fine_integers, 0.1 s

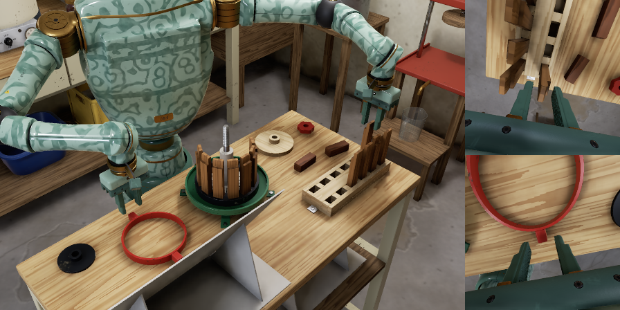R 455 -181 58, 0 0 -100, 35 -94 0, 38. L 489 514 147, 0 0 -100, -94 -35 0, 30. Base. Camera 1391 -282 921, -73 30 -61, 39 92 -1
45484,-18082,5801,30901,5570,40,3770,48946,51392,14702,25809,-17910,34,3000,0,0,0

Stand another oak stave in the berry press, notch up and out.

45492,-18097,5798,30901,5569,41,3770,48964,51319,14383,25813,-17915,69,3000,-21,9,-3
